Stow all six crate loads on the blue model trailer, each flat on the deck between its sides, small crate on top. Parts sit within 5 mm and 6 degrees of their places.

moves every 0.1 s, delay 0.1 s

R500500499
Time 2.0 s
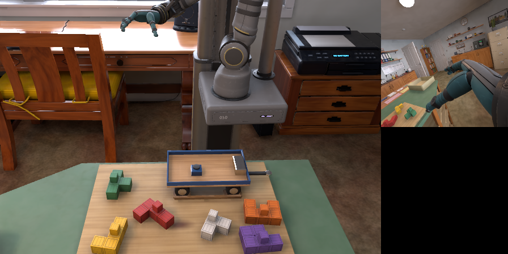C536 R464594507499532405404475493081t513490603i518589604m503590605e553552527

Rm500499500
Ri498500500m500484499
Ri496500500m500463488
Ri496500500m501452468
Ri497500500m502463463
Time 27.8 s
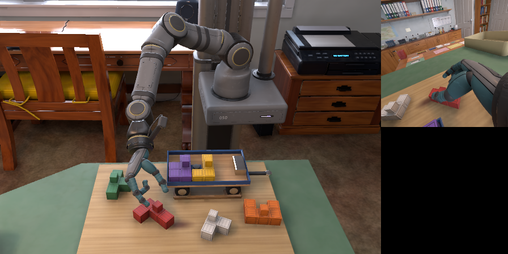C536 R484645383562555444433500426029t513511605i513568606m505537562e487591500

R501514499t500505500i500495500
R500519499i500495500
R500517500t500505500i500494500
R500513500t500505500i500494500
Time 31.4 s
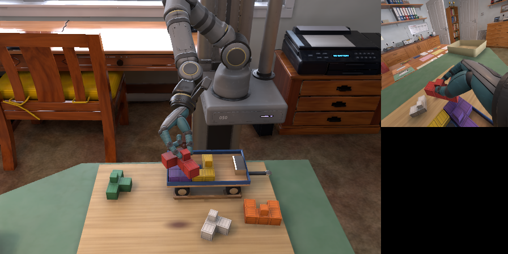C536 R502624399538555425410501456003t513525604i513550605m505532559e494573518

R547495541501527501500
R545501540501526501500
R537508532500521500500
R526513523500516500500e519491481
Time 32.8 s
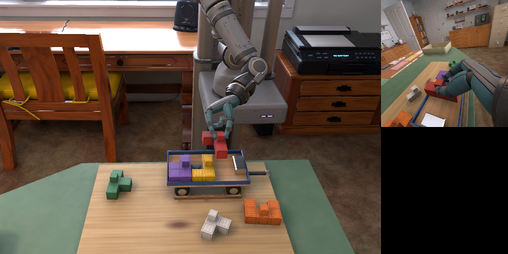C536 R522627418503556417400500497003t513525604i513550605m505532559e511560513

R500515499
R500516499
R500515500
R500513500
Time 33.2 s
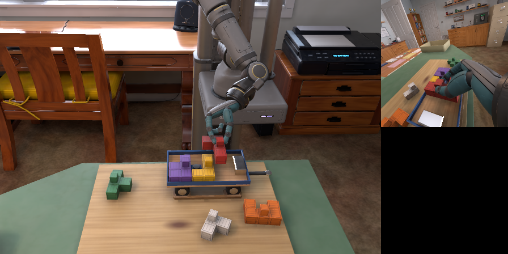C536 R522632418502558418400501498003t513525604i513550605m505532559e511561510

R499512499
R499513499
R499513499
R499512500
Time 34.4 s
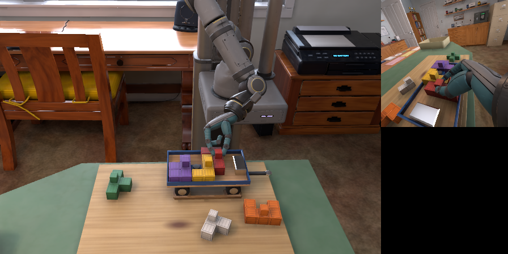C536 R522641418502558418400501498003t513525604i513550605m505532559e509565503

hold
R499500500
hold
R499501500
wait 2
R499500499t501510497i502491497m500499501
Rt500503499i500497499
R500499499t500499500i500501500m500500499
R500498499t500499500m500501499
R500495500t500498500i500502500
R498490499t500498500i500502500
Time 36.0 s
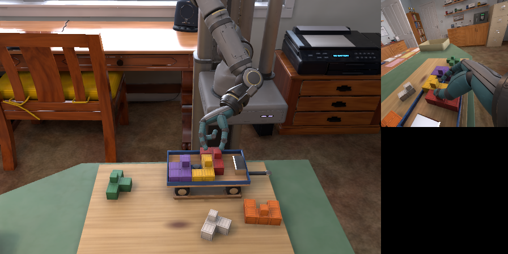C536 R517635417502558419400501499018t513516605i513561606m505533560e511562509

R440498489503501501500m500503502e484506514
R438503489503502500500e482509508
R438507489503502500500e481512504
R438509489503501500500e480515501
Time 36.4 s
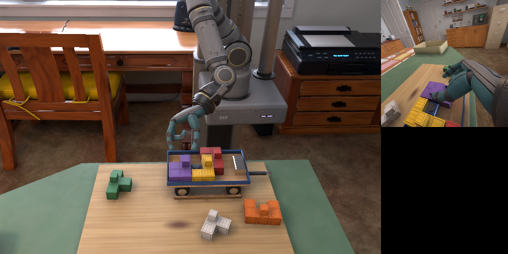C536 R496634413500561421400501500028t513511605i513567605m505536562e506563514

R439511489503501500500e479517498
R439512489503501501500e478519496
R439514489503502501500e479522493
R442516489503502501500e480523492
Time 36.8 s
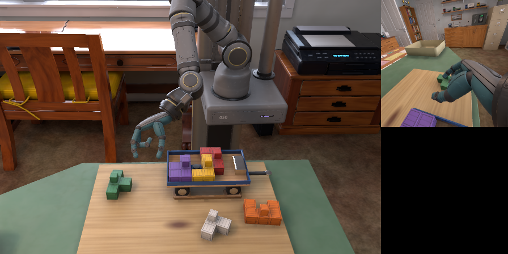C536 R475638410499564423400500502029t513511605i513567605m505536562e499569514

R451515491503501500500
R463513493
R477510496
R487507497
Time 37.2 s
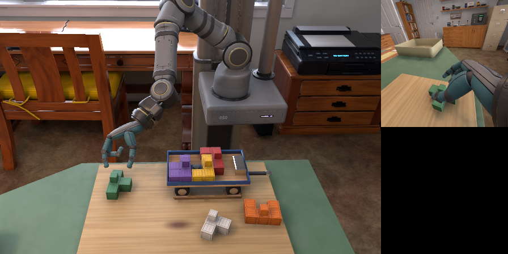C536 R458643407498567426400501503029t513511605i513567605m505536562e493576512

R495504498500501501500
hold
hold
hold
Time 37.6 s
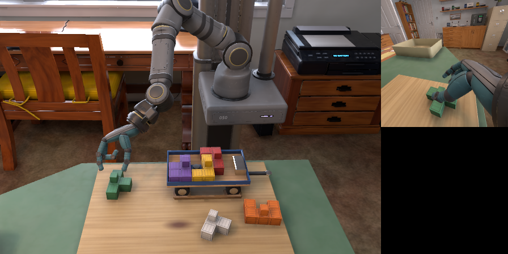C536 R456645406497567426400500503029t513511605i513567605m505536562e492578510

hold
hold
hold
R501499500
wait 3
R500507499t500504500i500497500
R500514499501499499500t500506500i500495500
R500518499t500506500
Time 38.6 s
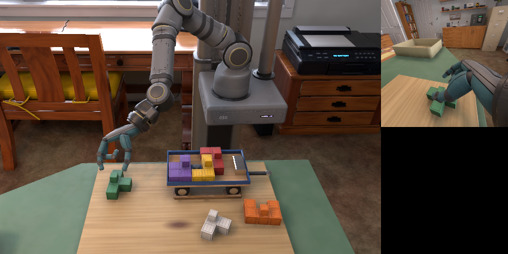C536 R456645406497567426400500503028t513511605i513567605m505536562e491578510

R500517499t500505500i500495500
R500513499500500500500t500504500i500495500
R500508500t500504500i500495500
R500504500t500504500i500495500
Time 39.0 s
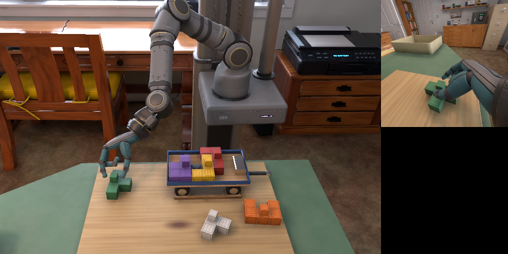C536 R456651406498567426400501503018t513517605i513561605m505536562e490581509

Rt500505500i500495500
Rt500505500i500495500
Rt500505500i500494500
Rt500505500i500494500
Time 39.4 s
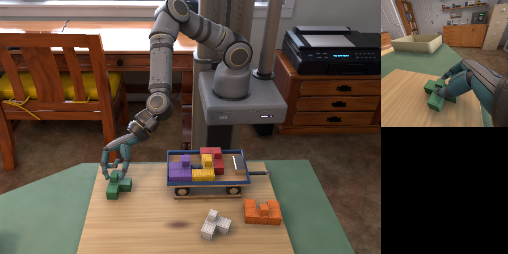C536 R456652406498567426400500503011t513522605i513555606m505536562e489582509

Rt500505500i500494500
Rt500504499i500496499
Rt500508497i501492497m500500499
Rt501513496i502488495m500500497
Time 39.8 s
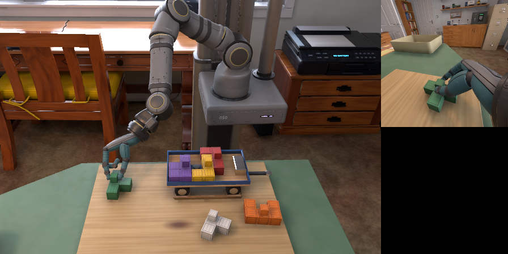C536 R456652406498567426400500503007t513525605i513552606m505536562e489582509

Ri502488495m499497499
Rt501513496
Rm500497499
Rm500497499
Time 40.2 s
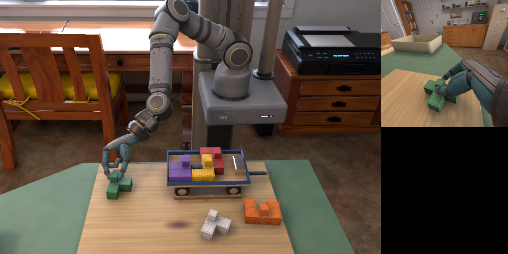C536 R456652406498567426400500503004t513525605i513551605m504534561e489582509

Rm500497499
hold
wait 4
R500494500
R501486500e503494505
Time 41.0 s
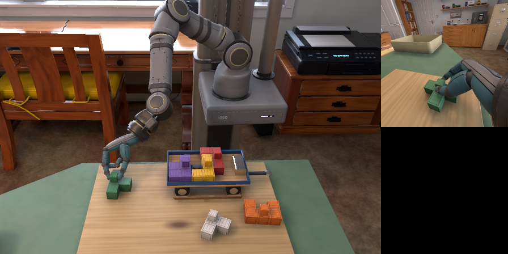C536 R456652406498567426400500503002t513526604i513551605m505531560e489582509

R505474500500497500500
R510463499500493500500
R522456498500485500500
R533455498500478500500
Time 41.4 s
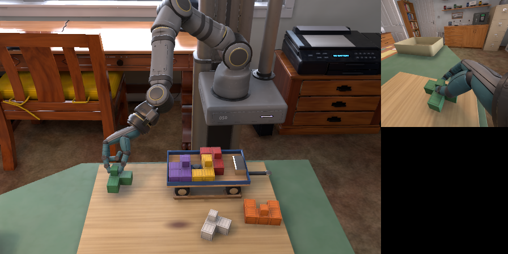C536 R457644406501567426400500500002t513526604i513551605m505531560e492578511

R543460497500471500500e524471519
R548469497500467500500e528473512
R551478495500465500500e537472498
R552482495500465500500e543474487
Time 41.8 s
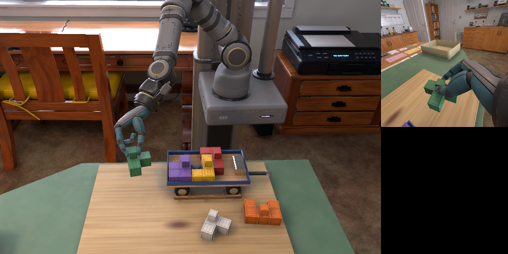C536 R471630405523567430405500469002t513526604i513551605m505531560e501567517

R552485495500465500500e535481485
R551487496500465499500
R551492496500465499500
R552496495501465499500
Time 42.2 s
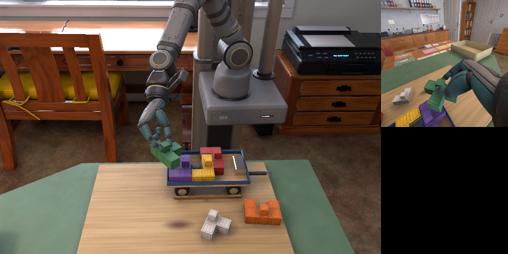C536 R490625404550567445426500433002t513526604i513551605m505531560e513560513

R552498494500465500500
R553500494500464500500
R553503494500464500500
R552505494501466499500
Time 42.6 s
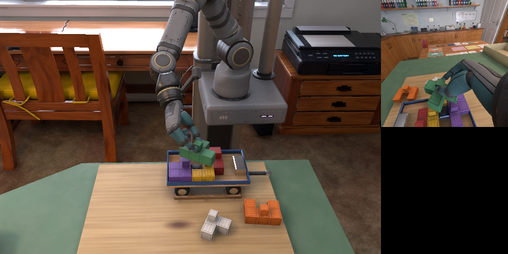C536 R510624403568568472461500408002t513526604i513551605m505531560e511562508

R544506495501472499500
R534507496500478500500
R521506497500486500500
R512506498500492500500
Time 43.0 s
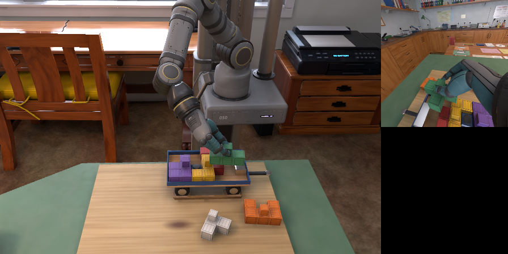C536 R526626402574567498497501400002t513526604i513551605m505531560e507568500

R506503499
R502502500
R501500500500499500500
hold
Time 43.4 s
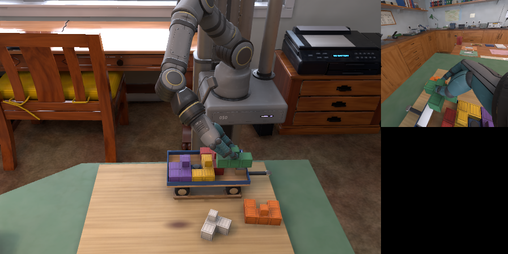C536 R529627402574567504504501400002t513526604i513551605m505531560e507569498

hold
R499505500
R498510501501501499500
R498515501
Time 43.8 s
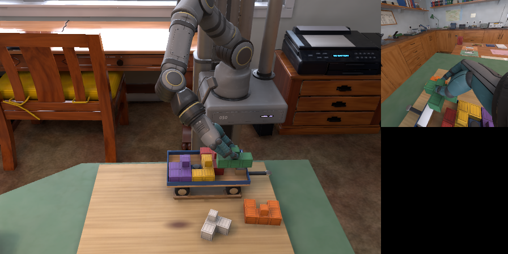C536 R529628402574568504505501400002t513526604i513551605m505531560e506570498

R499515500
R500514500
R500512500
R499512500
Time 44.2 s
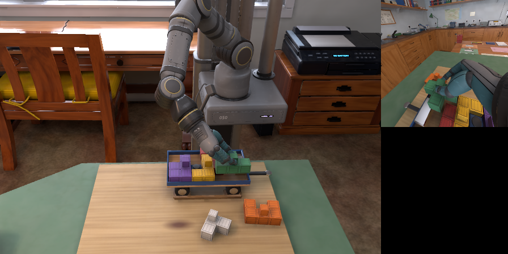C536 R529633402574567504504502400002t513526604i513551605m505531560e505572497

R498512500
R499513500
R500512500
R500510499
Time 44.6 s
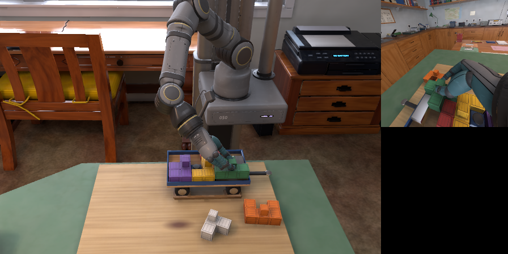C536 R529637402574567504504502400002t513526604i513551605m505531560e503573496

R500506499
R500504499
hold
hold
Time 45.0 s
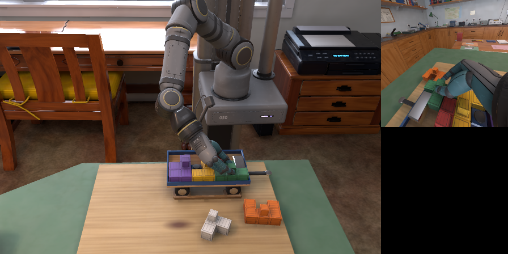C536 R529640402574567504504502400002t513526604i513551605m505531560e502575495

hold
Rt501509497i502491497m500499501
R500499500t500503499i500497499m500500501
Rt500499500i500501500m500500499
R500498500t500499500m500501499
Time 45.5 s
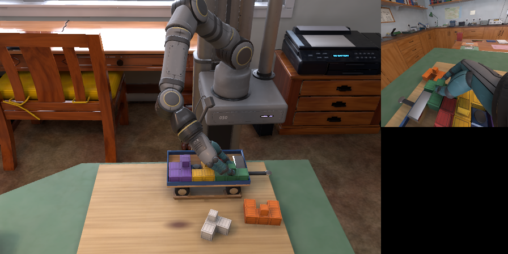C536 R529640402574567504504502400003t512525604i513551605m505530560e502575495

R500495500t500498500i500502500
R501491498t500498500i500502500
R506486492500501502500t501495500i500506500m500501501
R514483483499502504500t501490500i500511500m500503502
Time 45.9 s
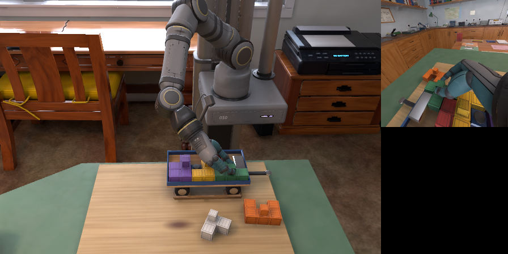C536 R529639402574567504504502400007t512523604i513554605m505531559e503574495

R524488472499504506500t501489500i500512500
R531497464499505507500t500492500m500504502
R534507459499505507500
R534514460499505507500
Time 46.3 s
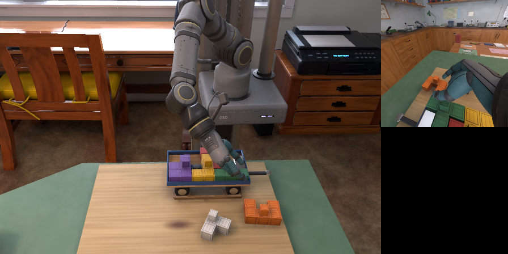C536 R535635394570571501500502400024t513513605i513566605m505534561e508573491

R527519469499504506500
R518521479499503504500
R509517489499502503500m500501500
R503512495
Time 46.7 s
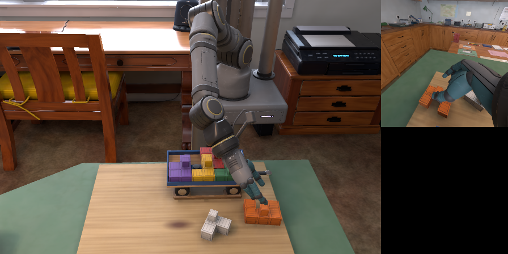C536 R545641382565576498495501400027t513511605i513567605m505536562e514577482

hold
hold
R500500500
hold
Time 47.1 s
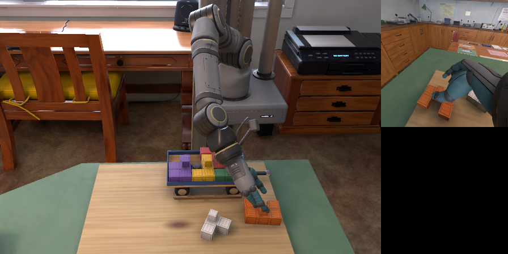C536 R546644381564577496494500400028t513511605i513567605m505537562e514579480

hold
R500507500500500499500t500505500i500495500
R500514500
R500518500t500505500i500495500
R500517500t500505500i500495500
R500513500t500504500i500495500
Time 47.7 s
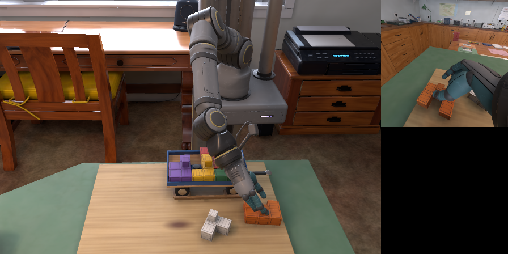C536 R546648381564576497494500400022t513515605i513563605m505537562e513581479

R500508500t500504500i500495500
R500504500t500504500i500495500
Rt500504500i500495500
Rt500505500i500495500
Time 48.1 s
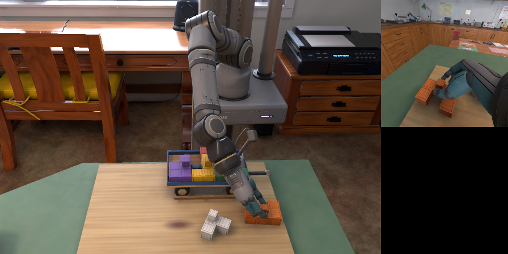C536 R546652381564576496494500400015t513520605i513557605m505537562e512583479

Rt500505500i500495500
Rt500505500i500495500
Rt500505500i500499500
Rt500503499i500496499
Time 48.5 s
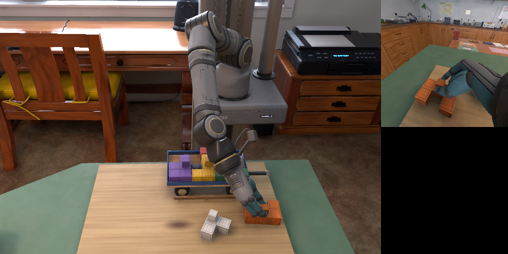C536 R546652381564576496494500400008t513524605i513553606m505537562e512583479

Rt500507498i501492497m500500499
Rt501511496i502487495m501500497
Rt501512496i502487495m500497499
Ri502488496m500497499
